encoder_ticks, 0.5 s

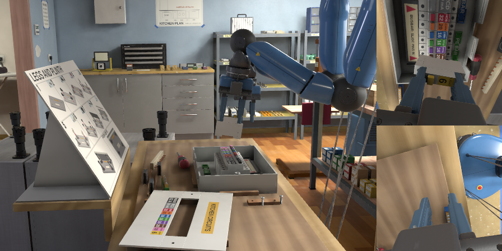R joints 2 -9 123 0 -113 92, 364 -226 116, 0 0 -100, -100 7 0, 29. L joints -22 9 114 0 -114 105, 465 64 177, 15 -6 -99, 98 -11 15, 41. Torso joints 806. Base. Camera 645 1301 414, -4 -98 -20, -100 5 -1
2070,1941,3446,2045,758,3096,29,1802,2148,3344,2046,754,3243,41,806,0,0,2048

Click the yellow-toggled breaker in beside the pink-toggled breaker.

2069,1940,3448,2045,758,3097,29,1744,2219,3119,2051,809,3379,31,806,0,0,2048
